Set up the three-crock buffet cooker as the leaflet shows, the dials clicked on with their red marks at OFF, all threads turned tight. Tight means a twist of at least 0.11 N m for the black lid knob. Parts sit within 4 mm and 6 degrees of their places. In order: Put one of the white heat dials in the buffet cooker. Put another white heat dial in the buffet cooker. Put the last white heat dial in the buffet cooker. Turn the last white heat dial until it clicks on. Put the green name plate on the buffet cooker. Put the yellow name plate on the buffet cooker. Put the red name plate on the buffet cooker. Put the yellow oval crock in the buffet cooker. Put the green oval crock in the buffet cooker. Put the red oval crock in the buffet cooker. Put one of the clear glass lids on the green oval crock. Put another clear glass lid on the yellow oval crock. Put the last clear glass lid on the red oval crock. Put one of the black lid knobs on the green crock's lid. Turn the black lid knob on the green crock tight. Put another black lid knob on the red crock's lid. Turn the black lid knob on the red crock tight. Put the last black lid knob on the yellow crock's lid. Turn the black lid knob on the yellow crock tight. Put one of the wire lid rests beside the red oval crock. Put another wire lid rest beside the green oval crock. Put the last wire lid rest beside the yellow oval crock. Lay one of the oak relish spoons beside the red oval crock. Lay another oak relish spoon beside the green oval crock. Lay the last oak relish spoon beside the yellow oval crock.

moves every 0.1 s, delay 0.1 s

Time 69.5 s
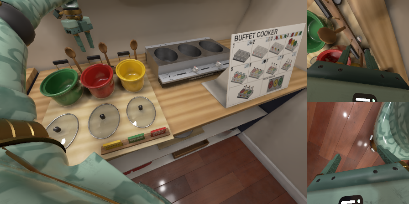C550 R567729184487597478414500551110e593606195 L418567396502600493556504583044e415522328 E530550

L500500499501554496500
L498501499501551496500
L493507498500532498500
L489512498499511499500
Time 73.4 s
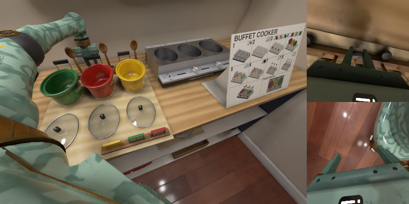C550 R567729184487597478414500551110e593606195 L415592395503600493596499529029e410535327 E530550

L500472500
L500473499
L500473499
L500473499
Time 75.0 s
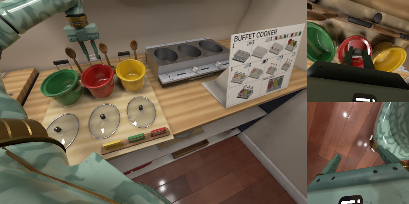C550 R567729184487597478414500551110e593606195 L438568373502600494594500534029e398527318 E530550

L557504491500493499500
L558504491500494499500
L558504491500494499500
L557504490501493499500
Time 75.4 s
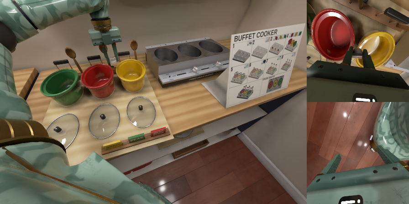C550 R567729184487597478414500551110e593606195 L462569369503600493590500543029e409523325 E530550

L556504491501493499500
L557504491500494499500
L557504491500494499500
L557503491501493499500e542489510
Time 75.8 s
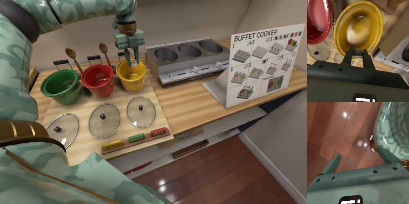C550 R567729184487597478414500551110e592606195 L486571365503600494586501552029e424519331 E530550

L557504490501493499500
L557504490501493499500
L556506493500494499500
L552512502500494499500
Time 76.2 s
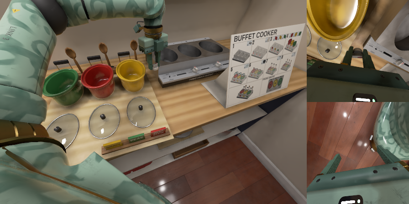C550 R567729184487597478414500551110e592606195 L509573361504600495580500560029e445516334 E530550

L545520512501494499500
L526524520501495499500
L509524524
L499518520
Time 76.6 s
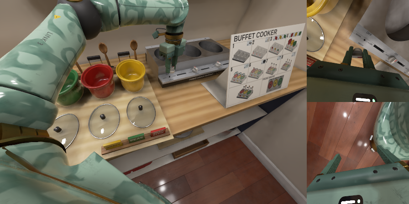C550 R567729184487597478414500551110e592606195 L524581367504600494575501566029e460523334 E530550

L497511513
L498506506501500500500
L499502502
hold
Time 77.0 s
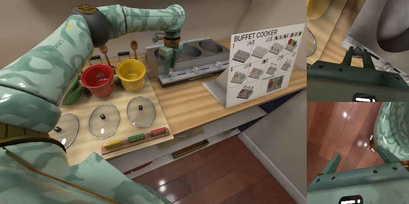C550 R567729184487597478414500551110e592606195 L524585372505600495575500566029e461525335 E530550

hold
hold
L500507499499501499500
L500513500499502499500
L500514500
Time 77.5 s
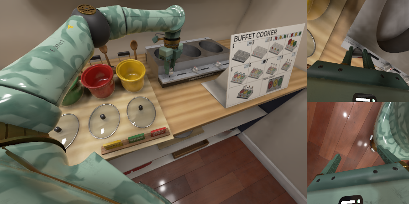C550 R567729184487597478414500551110e592606195 L524587372505600494576500565029e461527335 E530550

L500510500
L500505499
hold
hold
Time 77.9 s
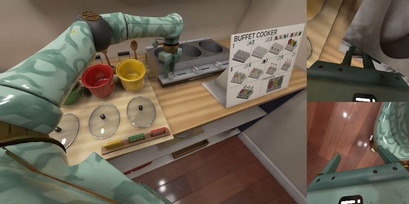C550 R567729184487597478414500551110e592606195 L524591372505600494576500565029e461529335 E530550

hold
L500501500500500500510
L500501500500500500508
L500496500
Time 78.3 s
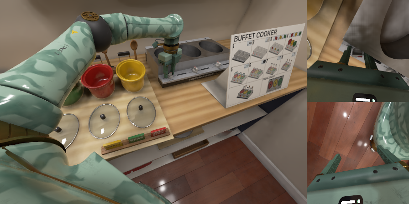C550 R567729184487597478414500551110e592606195 L524592372505600494576500565037e461529335 E530550

L500490499
L502485497
L503484495
L503490496
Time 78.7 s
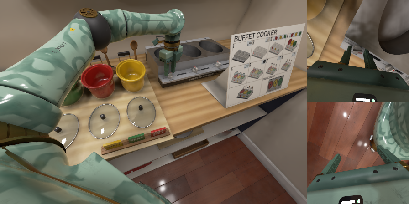C550 R567729184487597478414500551110e592606195 L525586371505600494576499565037e461526335 E530550

hold
hold
hold
L500499499501519499500
L500499499501538498500
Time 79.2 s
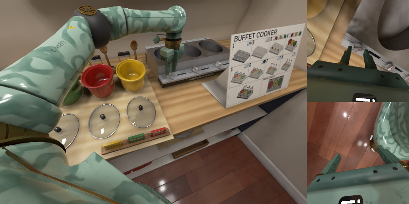C550 R567729184487597478414500551110e592606195 L525586370505600494578499562037e461526335 E530550

L499500500502546498500
L499500500502546498500
L500500499502546498500
L500499499502546497500
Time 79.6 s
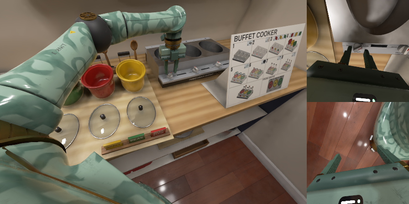C550 R567729184487597478414500551110e592606195 L525586370505600494600495500037e461531335 E530550

L500500499502546497500e499506501
L499500500502544498500
L500500500501527499500
L500500500501509500500
